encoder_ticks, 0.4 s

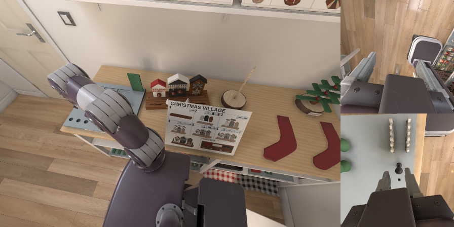R joints 26 36 38 71 -10 45 152, 414 -389 113, -20 -4 -98, -17 98 -1, 35. L joints 48 18 25 104 0 33 -48, 301 454 208, 0 0 -100, 0 -100 0, 94. Torso joints 753. Base. Head -80 59. Camera -46 -67 833, 9 -51 -86, -98 -17 0
2340,2463,2476,2853,1933,2559,3779,35,2593,2249,2332,3237,2048,2423,1503,94,753,0,0,2048,1138,2719

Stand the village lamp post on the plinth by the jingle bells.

2341,2462,2479,2856,1932,2553,3778,35,2593,2249,2332,3237,2048,2423,1503,94,753,0,0,2048,1138,2719
